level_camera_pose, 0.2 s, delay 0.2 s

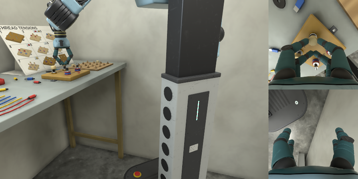R 356 548 1037, -8 98 20, 1 -20 98, 112, tips 19 -66 131, 19 66 131, -19 66 131, -19 -66 131. L -387 169 992, 0 100 0, 94 0 35, 19, tips 19 17 131, 19 -18 131, -19 -6 127, -19 7 127. Base. Camera 1076, 0 31 95, 100 1 0
R589637509492598520501480598112t500500500i500500500m500500500r500500500 L403542498500600500594500535019t500500500i500500500m500500500r500500500 B500500500

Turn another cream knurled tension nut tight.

L398542499500600500576500435004t500489496i500516494m500504498r500495498
